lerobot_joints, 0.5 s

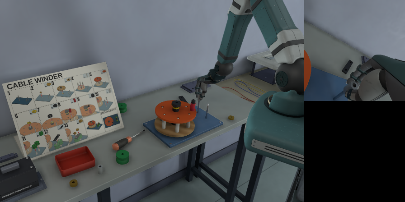R joints 38 42 128 -28 8, 449 -280 110, 8 4 -100, 71 -70 3, 9, tips 14 34 124, 24 58 125, 6 58 125. Torso joints 792. Base. Camera 41 937 787, 42 -76 -49, -86 -50 3
{"j1.pos": 38.1, "j2.pos": 41.6, "j3.pos": 127.7, "j4.pos": -28.3, "j5.pos": 8.0, "grip.pos": 9, "thumb_x.pos": 14.0, "thumb_y.pos": 34.0, "thumb_z.pos": 123.7, "index_x.pos": 23.7, "index_y.pos": 57.8, "index_z.pos": 124.9, "middle_x.pos": 5.9, "middle_y.pos": 57.6, "middle_z.pos": 125.3, "t1.pos": 791.6, "forward.pos": 0.0, "left.pos": 0.0, "turn_left.pos": 0.0}

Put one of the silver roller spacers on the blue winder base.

{"j1.pos": 38.1, "j2.pos": 43.2, "j3.pos": 127.0, "j4.pos": -29.4, "j5.pos": 6.6, "grip.pos": 0, "thumb_x.pos": 15.4, "thumb_y.pos": 50.2, "thumb_z.pos": 117.9, "index_x.pos": 21.8, "index_y.pos": 48.6, "index_z.pos": 121.3, "middle_x.pos": 5.6, "middle_y.pos": 49.2, "middle_z.pos": 121.4, "t1.pos": 791.5, "forward.pos": 0.0, "left.pos": 0.0, "turn_left.pos": 0.0}
